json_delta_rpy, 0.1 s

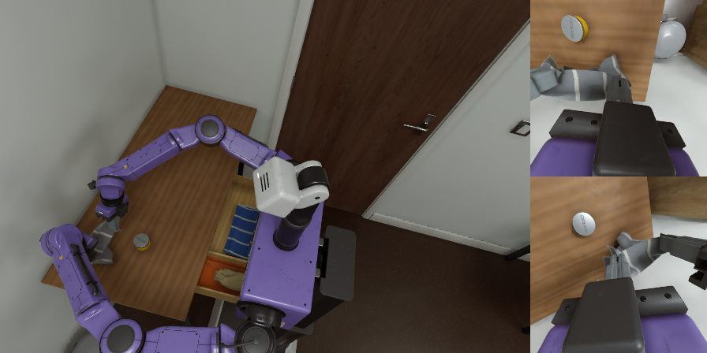R 607 -28 314, 6 31 -95, 17 93 31, 3. L 631 85 296, 1 -15 -99, 23 96 -14, 2. Base. Camera 138 354 1365, 1 -58 -82, -97 -21 14

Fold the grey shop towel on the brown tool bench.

{"right": {"position": {"x": 1.4, "y": -0.2, "z": 9.1}, "rotation": {"roll": -1.3, "pitch": -1.1, "yaw": 0.1}, "grip": 0.01}, "left": {"position": {"x": 0.6, "y": 1.0, "z": 12.6}, "rotation": {"roll": -1.0, "pitch": -0.7, "yaw": 0.6}, "grip": 0.00}}
